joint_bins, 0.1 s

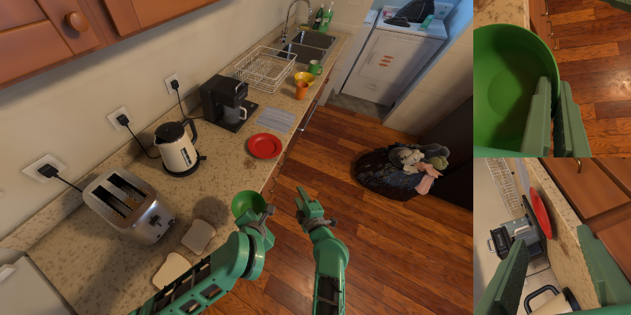R joints -11 -3 31 61 59 -38 45, 650 -13 993, 75 56 -36, -29 -21 -93, 52. L joints -29 -21 30 104 130 94 -24, 479 69 1035, 65 5 -76, -27 -92 -29, 6. Torso joints 504. Base. Camera 263 38 1639, 51 31 -80, 52 -86 0

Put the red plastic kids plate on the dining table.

128 129 128 127 128 128 128 127 128 129 128 128 128 128 128 1 128 129 128 129
